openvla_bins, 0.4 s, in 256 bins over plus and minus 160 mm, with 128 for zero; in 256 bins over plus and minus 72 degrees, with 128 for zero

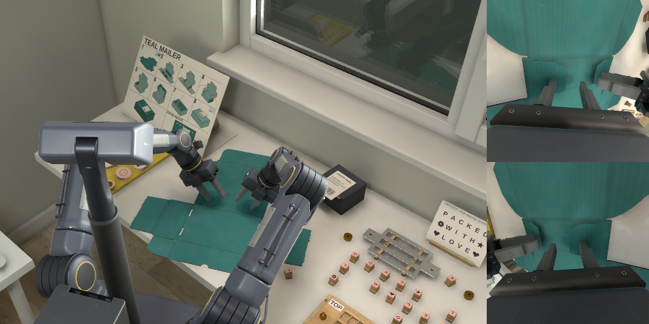R 8 123 1831, -49 55 68, 83 54 16, 43. L -89 104 1852, 49 74 47, 83 -22 -52, 44. Base. Camera 1343, 0 -75 -66

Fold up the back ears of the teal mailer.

136 112 112 128 128 128 99 121 110 114 128 128 128 103 128 128 128
